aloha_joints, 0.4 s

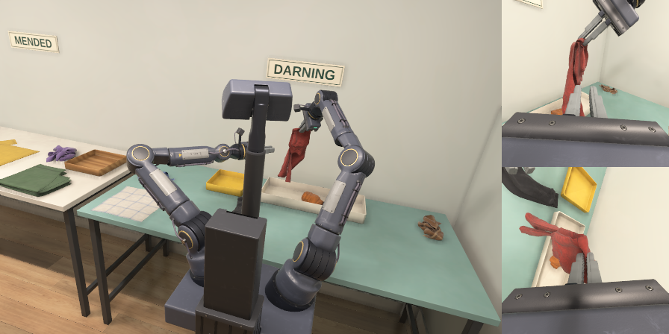R joints -10 29 35 48 -31 75 -90, 587 -53 478, 56 39 -73, 64 35 68, 5. L joints 67 37 101 118 161 0 148, 482 59 397, 64 -77 0, -77 -64 0, 13. Torso joints 457. Base. Camera -789 -181 861, 89 22 -40, 28 -96 8
[1.173, 0.646, 1.771, 2.054, 2.805, 0.004, 2.589, 0.12, -0.175, 0.503, 0.612, 0.839, -0.547, 1.313, -1.578, 0.04, 0.457, 0.000, 0.000, 0.000]

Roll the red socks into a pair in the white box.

[1.173, 0.647, 1.772, 2.054, 2.805, 0.004, 2.589, 0.12, -0.322, 0.636, 0.628, 0.542, -0.594, 1.399, -1.728, 0.05, 0.457, 0.000, 0.000, 0.000]
